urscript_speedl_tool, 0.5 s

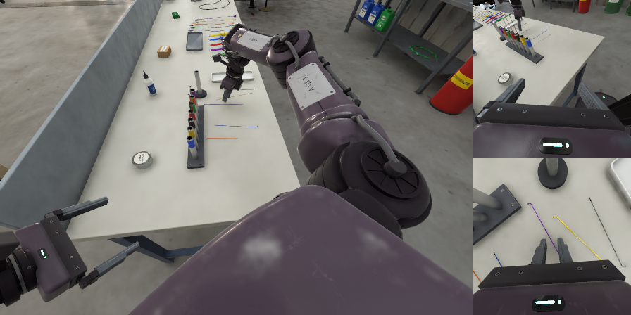R -46 509 718, -28 95 13, 42 0 91, 22. L -246 381 109, 50 56 66, 68 23 -70, 110. Camera 549, 0 81 59, 100 0 0

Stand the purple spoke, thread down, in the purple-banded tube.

speedl(in_tool([-0.011, 0.002, 0.033, 0.00, 0.00, 0.00]), a=5) # right
rq_move(205) # right
speedl(in_tool([0.000, 0.000, 0.000, 0.00, 0.00, 0.00]), a=5) # left
rq_move(0) # left
